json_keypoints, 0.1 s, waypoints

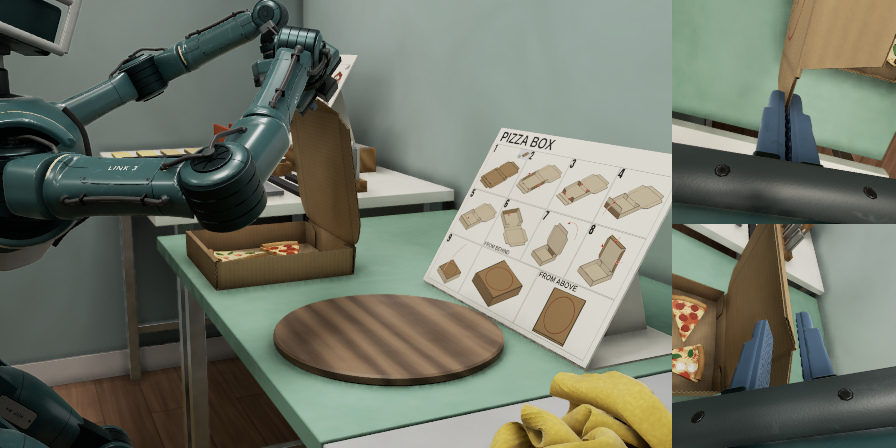R 525 -80 1123, 43 82 -37, 62 3 79, 22. L 573 191 1064, 13 -19 -97, -99 0 -13, 2. Base. Camera 57 -1303 1198, 37 90 -22, 92 -38 0
{"right": {"points": [472.8, -178.6, 1166.6, 511.7, -80.3, 1106.0, 537.7, -79.3, 1139.1]}, "left": {"points": [557.8, 213.4, 1181.0, 562.4, 191.1, 1062.6, 584.1, 191.0, 1065.5]}, "base": [0.0, 0.0, 0.000]}

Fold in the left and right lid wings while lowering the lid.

{"right": {"points": [490.4, -169.3, 1214.9, 516.4, -106.1, 1114.0, 553.0, -102.6, 1134.4]}, "left": {"points": [558.3, 213.0, 1180.6, 563.0, 190.9, 1062.3, 582.9, 191.0, 1064.8]}, "base": [0.1, 0.0, 0.000]}
